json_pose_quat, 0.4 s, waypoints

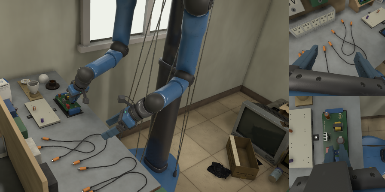R 416 -184 77, 1 -50 -86, -100 -2 0, 15. L 481 198 170, 59 -49 -64, -72 -68 -13, 94. Base. Camera 1019 887 901, -61 -58 -54, -73 67 11
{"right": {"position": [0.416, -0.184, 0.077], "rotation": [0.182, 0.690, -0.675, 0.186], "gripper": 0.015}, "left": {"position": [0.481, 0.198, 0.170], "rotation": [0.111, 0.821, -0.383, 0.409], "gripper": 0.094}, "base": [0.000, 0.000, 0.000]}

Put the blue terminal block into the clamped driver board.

{"right": {"position": [0.407, -0.176, 0.062], "rotation": [0.191, 0.651, -0.714, 0.173], "gripper": 0.011}}
